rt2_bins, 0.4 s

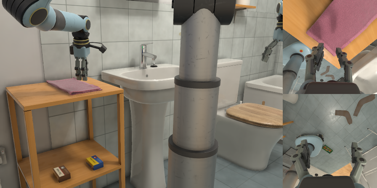R 486 -406 937, 0 0 -100, 0 -100 0, 104. L 356 456 872, 20 7 -98, 98 1 21, 35. Camera -648 70 1075, 96 12 -26, 13 -99 0

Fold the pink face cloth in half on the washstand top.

0 128 128 128 128 128 128 0 119 123 128 121 128 135 168
